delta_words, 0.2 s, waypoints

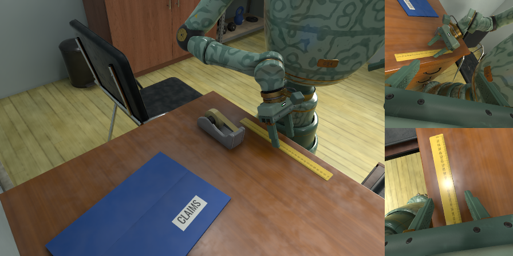R 281 524 545, 31 87 -37, -76 0 -65, 61. L 488 345 559, -86 48 16, -2 -35 94, 110. Camera 556, 2 67 74, 100 -3 0

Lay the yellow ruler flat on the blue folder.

R down 5 close 11 L right 0
